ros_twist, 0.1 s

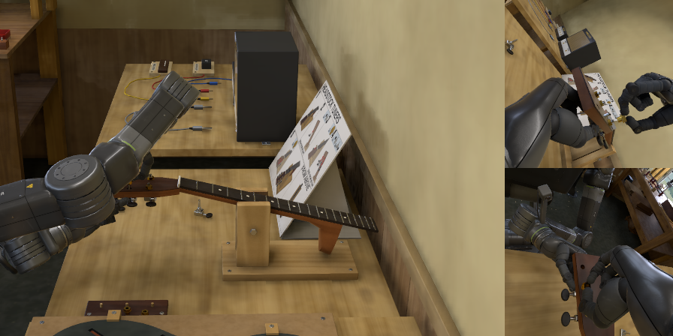R 496 -9 218, -1 -1 -100, -72 69 0, 2, tips 18 34 106, 18 57 108, 7 45 62, -10 43 56, -22 42 51. L 484 6 173, 93 -24 27, -25 -97 1, 5, tips 14 -33 124, 16 -60 125, 7 -45 63, -11 -43 56, -22 -42 51. Base. Camera 295 -1468 865, 28 88 -39, 96 -30 2

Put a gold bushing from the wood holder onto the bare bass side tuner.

right_twist: {linear: {x: 0.000, y: 0.023, z: 0.021}, angular: {x: 0.00, y: 0.00, z: 0.00}}
right_gripper: {position: 0.000}
right_thumb: {thumb_x: 0.000, thumb_y: 0.000, thumb_z: 0.000}
right_index: {index_x: 0.000, index_y: 0.000, index_z: 0.000}
right_middle: {middle_x: 0.000, middle_y: 0.000, middle_z: 0.000}
right_ring: {ring_x: 0.000, ring_y: 0.000, ring_z: 0.000}
right_little: {little_x: 0.000, little_y: 0.000, little_z: 0.000}
left_twist: {linear: {x: 0.000, y: 0.000, z: 0.000}, angular: {x: 0.00, y: 0.00, z: 0.00}}
left_gripper: {position: 0.000}
left_thumb: {thumb_x: 0.000, thumb_y: 0.000, thumb_z: 0.000}
left_index: {index_x: 0.000, index_y: 0.000, index_z: 0.000}
left_middle: {middle_x: 0.000, middle_y: 0.000, middle_z: 0.000}
left_ring: {ring_x: 0.000, ring_y: 0.000, ring_z: 0.000}
left_little: {little_x: 0.000, little_y: 0.000, little_z: 0.000}
cmd_vel: {linear: {x: 0.000, y: 0.000}, angular: {z: 0.00}}
